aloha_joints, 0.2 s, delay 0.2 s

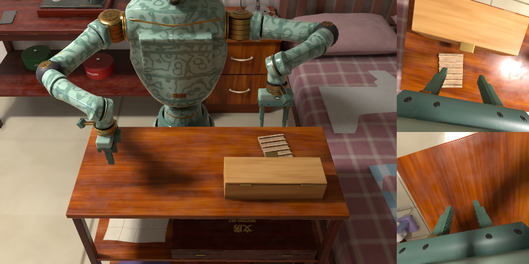R joints 90 41 -81 95 -134 112 108, 537 -207 105, -1 1 -100, -100 2 1, 44. L joints 111 77 -94 125 -127 102 17, 449 343 177, 22 0 -98, 0 -100 0, 66. Torso joints 253. Base. Camera 1443 115 1090, -72 -2 -69, -2 100 -1
[1.933, 1.338, -1.648, 2.182, -2.208, 1.772, 0.297, 0.60, 1.579, 0.709, -1.420, 1.652, -2.343, 1.958, 1.882, 0.40, 0.253, 0.000, 0.000, 0.000]

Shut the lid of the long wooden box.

[1.941, 1.347, -1.642, 2.198, -2.205, 1.792, 0.293, 0.60, 1.580, 0.709, -1.420, 1.653, -2.344, 1.959, 1.883, 0.40, 0.253, 0.000, 0.000, 0.000]
